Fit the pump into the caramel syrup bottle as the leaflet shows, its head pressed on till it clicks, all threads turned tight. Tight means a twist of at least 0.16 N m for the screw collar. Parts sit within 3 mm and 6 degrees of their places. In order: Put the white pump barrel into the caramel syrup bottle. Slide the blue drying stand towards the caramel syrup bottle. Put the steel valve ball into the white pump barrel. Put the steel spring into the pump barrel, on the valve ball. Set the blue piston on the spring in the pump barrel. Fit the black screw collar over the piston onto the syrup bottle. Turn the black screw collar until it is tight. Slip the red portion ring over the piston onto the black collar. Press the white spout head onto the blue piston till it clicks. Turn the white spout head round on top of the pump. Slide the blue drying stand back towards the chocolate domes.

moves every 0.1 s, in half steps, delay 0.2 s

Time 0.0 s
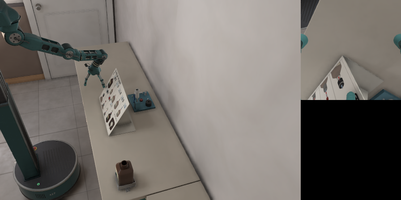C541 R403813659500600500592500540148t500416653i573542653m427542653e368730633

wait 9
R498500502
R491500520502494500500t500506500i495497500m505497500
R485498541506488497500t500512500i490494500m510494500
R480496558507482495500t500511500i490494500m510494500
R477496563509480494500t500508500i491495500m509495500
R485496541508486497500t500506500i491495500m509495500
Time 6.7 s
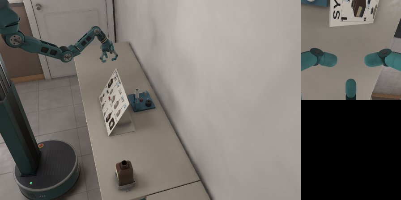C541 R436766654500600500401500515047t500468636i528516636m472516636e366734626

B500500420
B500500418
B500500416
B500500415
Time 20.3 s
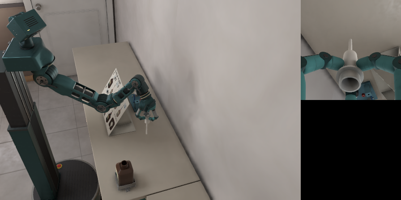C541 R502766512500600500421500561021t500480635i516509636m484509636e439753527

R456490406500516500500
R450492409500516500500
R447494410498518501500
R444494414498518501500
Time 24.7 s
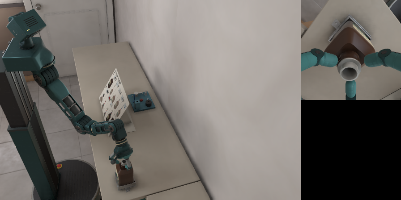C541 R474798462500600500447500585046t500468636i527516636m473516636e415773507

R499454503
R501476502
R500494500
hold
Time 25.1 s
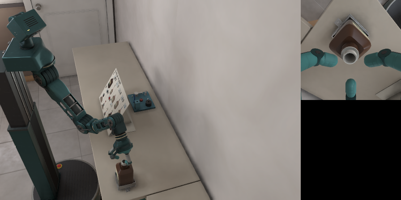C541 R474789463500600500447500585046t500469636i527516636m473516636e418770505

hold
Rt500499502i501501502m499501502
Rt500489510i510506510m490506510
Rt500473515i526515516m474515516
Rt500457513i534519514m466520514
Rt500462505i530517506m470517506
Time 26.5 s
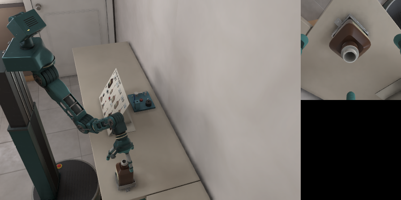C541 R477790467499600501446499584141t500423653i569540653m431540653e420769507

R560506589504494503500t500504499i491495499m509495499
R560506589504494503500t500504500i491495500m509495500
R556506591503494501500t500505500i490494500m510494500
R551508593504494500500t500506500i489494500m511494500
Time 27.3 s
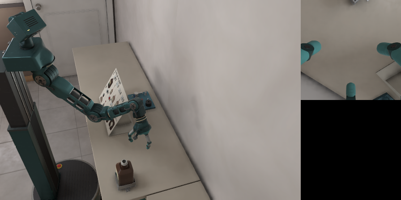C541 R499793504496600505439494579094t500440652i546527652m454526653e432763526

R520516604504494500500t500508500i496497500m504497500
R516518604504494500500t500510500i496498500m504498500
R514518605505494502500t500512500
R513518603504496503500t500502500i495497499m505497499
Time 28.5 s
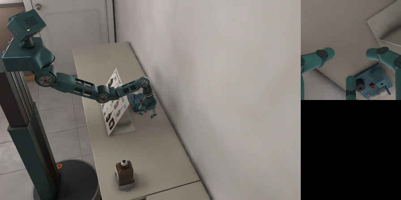C541 R504804572490599511430485570061t500460652i533519652m467519652e434756559

R458512599504494503500
R456512596504494503500
R456512596504496503500
R455512594
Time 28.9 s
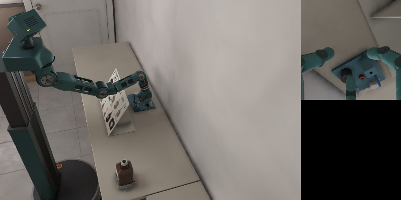C541 R494807596489598514427482566062t500460652i534520652m466520652e430756569

R461510584503498501500
R469514569
R480522541
R491526518
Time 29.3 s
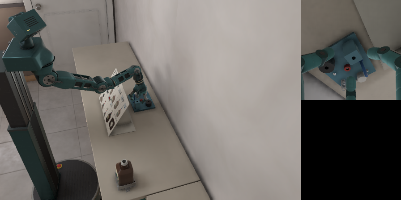C541 R487810613488598515426481564062t500460652i534520652m466520652e426753579

R498518505
hold
hold
hold
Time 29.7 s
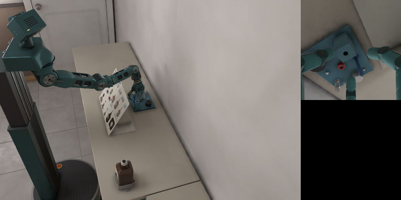C541 R485814617487598515426481564062t500460652i534520652m466520652e426752580

R499516498
R501534497
R501544497
R501540497
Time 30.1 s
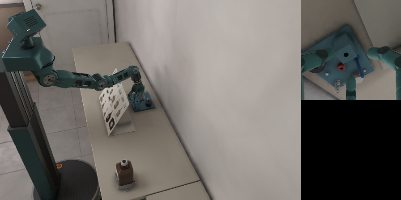C541 R484817617487598515426481564062t500460652i534520652m466520652e426752580

R499530498
R500518500
hold
hold
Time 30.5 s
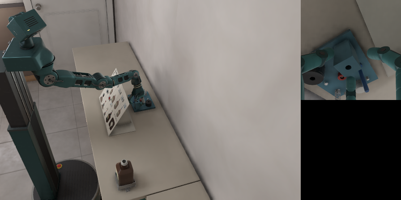C541 R485824616487598515426480564062t500460652i534520652m466520652e427750581

R500500500
Rt500502500i498499500m502499500
Rt500505500i496498500m504498500
hold
Rt500505500i496498500m504498500
Rt500505500i496498500m504498500
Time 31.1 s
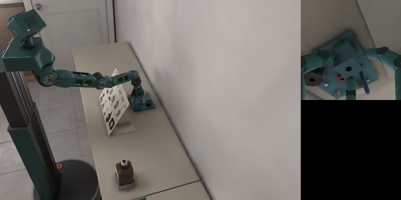C541 R485824616487598515426481564055t500464652i531518652m469518652e427750581

Rt500505500i496498500m504498500
Rt500505500i496498500m504498500
Rt500504500i496498500m504498500
Rt500505500i496498500m504498500
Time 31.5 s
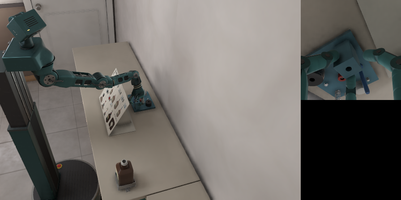C541 R485824616487598515426481564044t500470652i527515652m473516652e427750581

Rt500499500i496498500m499500500
R500500500i496498500
Ri496498501
Ri496498500
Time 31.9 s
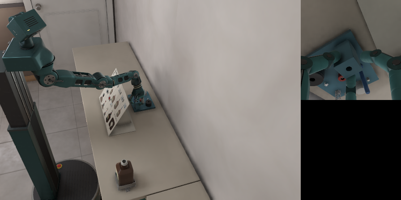C541 R485824616487598515426481564041t500470653i522513652m473516653e427750581

Ri496497500
Ri495497500
Ri495497500
Ri495497500
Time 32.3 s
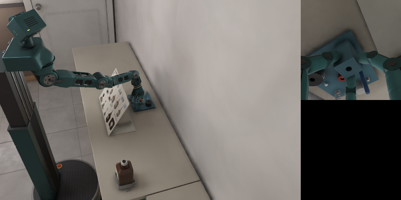C541 R485824616487598515426481564038t500470653i517510653m473516653e427750581

Rt500511496i487493493m513492495
Rt500518493i479488486m522487490
Rt500519492i478488484m523486488
Rt500521491i476486482m527485485
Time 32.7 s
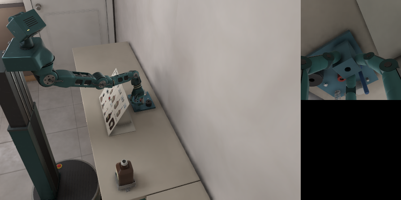C541 R484824616487598515426481564031t500473651i513508652m475514652e427750581

Rt500524489i473484479m530482482
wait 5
R500496500
hold
hold
Ri474485480
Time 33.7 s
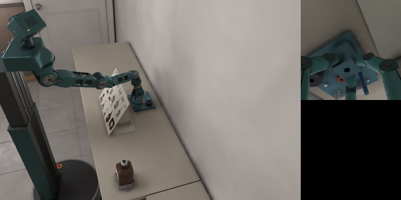C541 R485824617488598515426481564029t500474651i512507651m476514651e427750581

R501498497
R504498494
R508496489
R513496480t500525487i472484478m532481479
R518496473t500529484i469482474m536479475
R523498462t500532482i466481470m539477471
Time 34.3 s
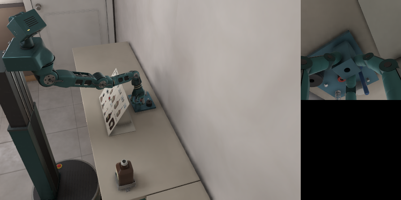C541 R486824615488598515426481564029t500474651i512507651m476514651e428750580

R530498452t500533481i465480468m541476469
R534498443
R536498438
R535496436
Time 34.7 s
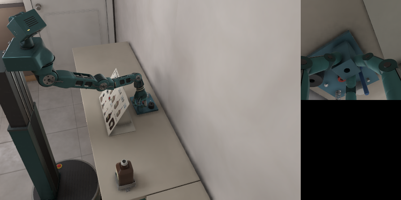C541 R491824606488598515426481564028t500474651i512507651m476514651e431751574

R532498435
R530498438
R526498445
R520496454
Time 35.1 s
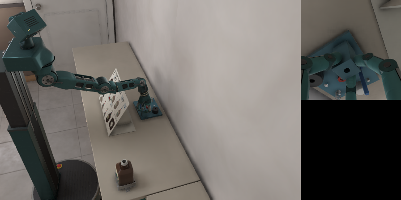C541 R499824593487598515426481564028t500474651i512507651m476514651e435751567

R513496467
R506498481
Ri466481469m541476468
hold
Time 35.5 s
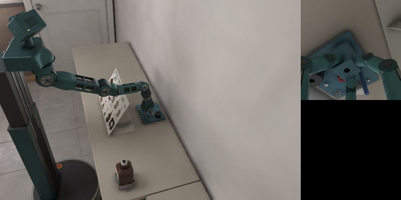C541 R503824584488598515426481564028t500474651i512507651m476514651e436750563

hold
R502498495
R505498487t500530483i468482473m538477471
R509496473t500525487i474486480m533480478
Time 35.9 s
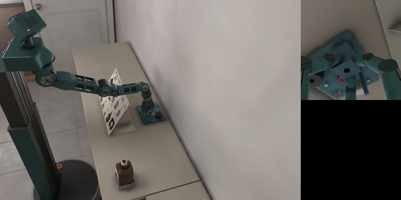C541 R503824583488598515426481564028t500474651i512507651m476514651e437750563

R511498463t500528485i470484476m536479474
R515498453t500531482i467482472m539477470
R517498445t500533481i466481470m541476468
R520496432i466481470
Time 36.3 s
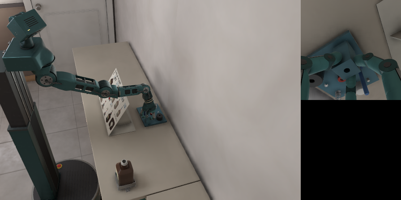C541 R506824574488598515426481564028t500474651i512507651m476514651e438750559

R518496424i466481470
R516496420i466481470
R516498419
R513498418
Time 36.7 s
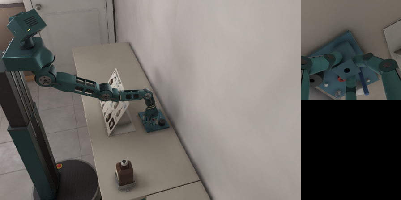C541 R509824560487598515426481564028t500475651i512507651m476514651e440751551

R510496417
R506498417i466482470m541476467
R506498417i466482470
R501498417i466482471
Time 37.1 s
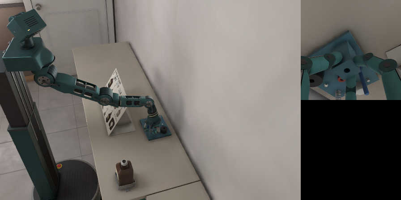C541 R512824543487598515426481564028t500475651i512507651m476514651e441750541

R499496420500500500500i466482471m541476467
R491498424i466482471m541476467
R484496427500498500500i466482471m541476467
R473496433t500530483i468483474m539477470
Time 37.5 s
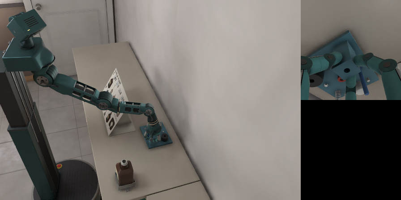C541 R511824525488598515426481564028t500475651i512507651m476514651e441751532

R464496440500496500500t500525488i474487482m533480478
R457498450500494500500t500523489i476489484m531481480
R454498456500494500500t500525488i474487482m533480478
R453498459501492502500t500528485i471485478m536478474
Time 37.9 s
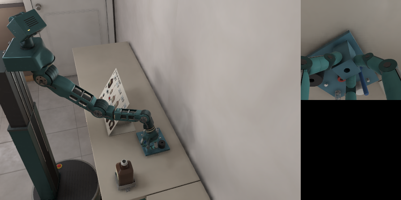C541 R504824512487598514424481562028t500474651i512507651m476514651e433762525

R454498460501490502500t500531482i467483473m539476469
R459496462500490500500t500533481i466482471m541476467
R463496462502490499500t500531483i468484475m539477470
R472498462501490502500t500527485i472486479m536478474
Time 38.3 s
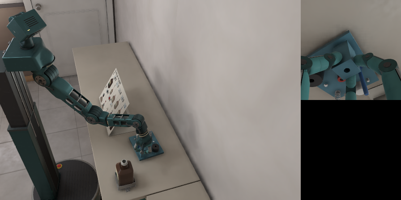C541 R494824502487598513419482556028t500474651i512507651m476514651e424770522

R479498466501490502500t500528485i471486478m536478473
R486496471500490500500i472486479m536478474
R488498477500492500500t500523489i477489485m531481480
R494498483i477489485m531481480
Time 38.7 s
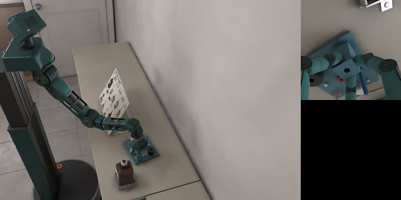C541 R490824496485598512416481551028t500474651i512507651m476514651e421772518

R496496488500496500500t500525487i475488482m533480477
Rt500525488i475488483m532480478
Rt500523488i476489484m531481479
Rt500527486i473487480m535479475
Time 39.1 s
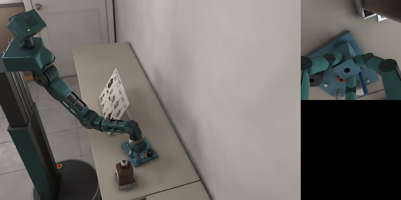C541 R489824493485598511414481548028t500474651i512507651m476514651e421772517

Rt500530484i469485476m538477471
Rt500533481i466483472m541475467
Ri466483472m541475466
Rt500531482i468484475m539476469
Rt499525487i475488483m533479477
Rt499523489i477490485m531481479
Ri477490485m531480479
Ri477490485m531480479
R498496501i477490485m531480479
Rt500512495i488495493m517489491
Rt500500499i499500500m501500500
Rt500499500i501500500m499500500
Rt500499500i501501500m499500500
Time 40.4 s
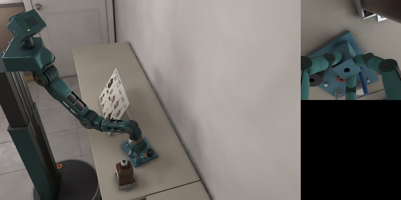C541 R489824494485598511414481548030t500473651i513507651m475514652e421773517

Rt500499500i502501500m499501500
Rt500498500i502501500m499501500
Rt500491500i511506500m493504500
Rt500491501i516509501m493504500
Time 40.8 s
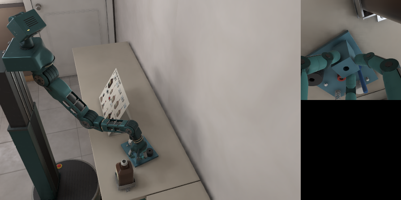C541 R489823494485598512414481548035t500470651i515508652m473516652e421772517

Rt500494501i514508501m496503500
Rt500500501m499500500
R500494500t500502500i504502500m502499500
R500482500
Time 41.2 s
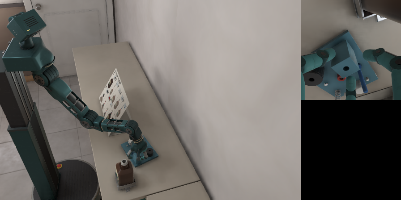C541 R489823494485598512414481548056t500463652i530517653m467519652e421772517

R501464502
R502446504500502500500
R511448522498506496500
R527468554495510494500
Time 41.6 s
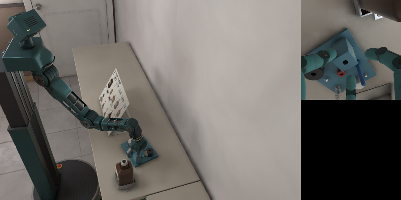C541 R489815494486598512415482549055t500464652i531518653m469518652e422771517

R539490579492512493500
R543500588489514492500
R543506586491514491500
R538508577491514491500
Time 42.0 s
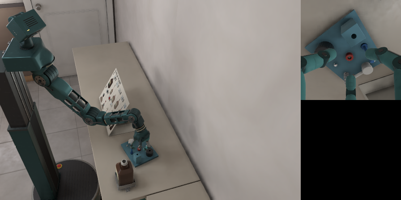C541 R497812508492599507418489557055t500464652i531518653m469518652e424771525

R533506562491514491500
R524504548491512491500
R516502532495510494500
hold
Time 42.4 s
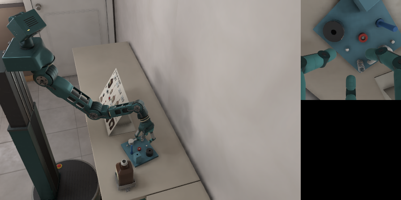C541 R504814523499600500425499566055t500464652i531518653m469518652e427770535

R501500502499502498500
R499500498
hold
Rt500497501i502501501m498501501
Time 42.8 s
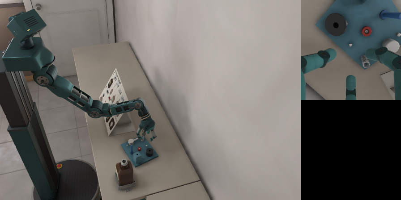C541 R505814524500600500426500567055t500464652i531518653m469518652e427770536

Rt500486504i512507503m488507504
Rt500473503i527515503m473516503
Rt500461500i535520500m465520500
Rt500470497i529517496m471517496
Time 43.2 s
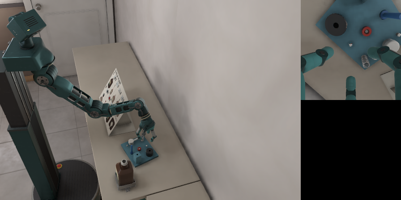C541 R505814524500600500426500567085t500449656i544525656m456525656e427770536

Rt500480496i517510496
hold
hold
Rt500499500
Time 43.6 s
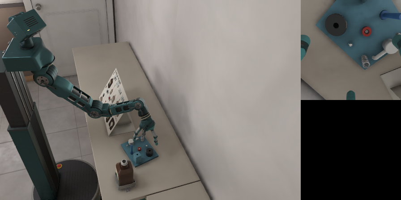C541 R505814524500600500426500567148t500416653i572542653m428541653e427770536

hold
Rt500511500i495497500m505497500
R500502500t500513500i490494500m510494500
R500504500t500511500i490494500m511494500
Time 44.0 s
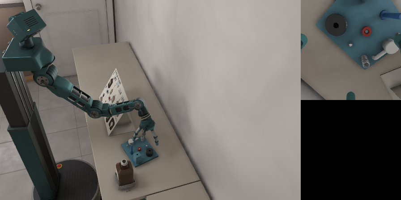C541 R505814524500600500426500567147t500419653i572541653m429541652e427770536

Rt500507500i491495500m510494500
R500502500t500505500i491495500m510494500
R500504500t500504500i491495500m510494500
Rt500505500i491495500m510494500
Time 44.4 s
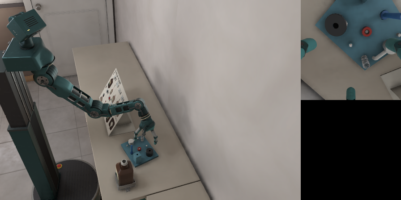C541 R505815524500600500426500567115t500432653i557533653m445532652e427770536

R500502500t500507500i491495500m510494500
R500502500t500508500i490495500m510494500
R500504500t500508500i490494500m510494499
R500504500t500508500i490494498m510494494
